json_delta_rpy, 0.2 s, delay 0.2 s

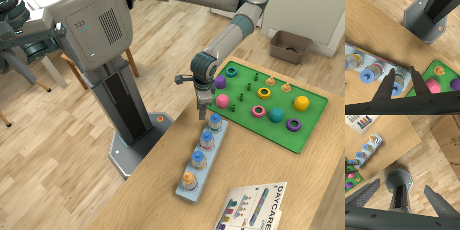R 338 -217 545, 0 1 -100, -50 -87 -1, 128. L 487 143 136, -4 -8 -100, -84 54 -1, 42. Base. Camera 946 -227 998, -51 26 -82, 63 76 -14

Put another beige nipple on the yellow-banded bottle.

{"right": {"position": {"x": -0.1, "y": 0.4, "z": 0.1}}, "left": {"position": {"x": -27.5, "y": 36.5, "z": -13.9}, "rotation": {"roll": 0.8, "pitch": -1.1, "yaw": -6.8}}}
